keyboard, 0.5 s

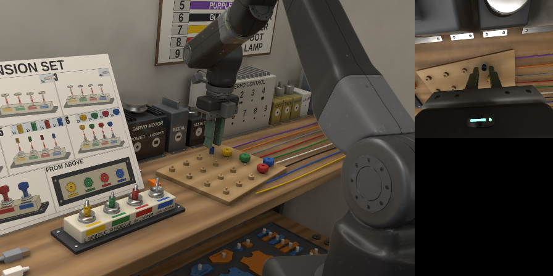R 65 446 1194, 0 100 0, 68 0 73, 23. Base. Camera 492, 4 34 94, 99 -11 0

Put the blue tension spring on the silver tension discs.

> f12
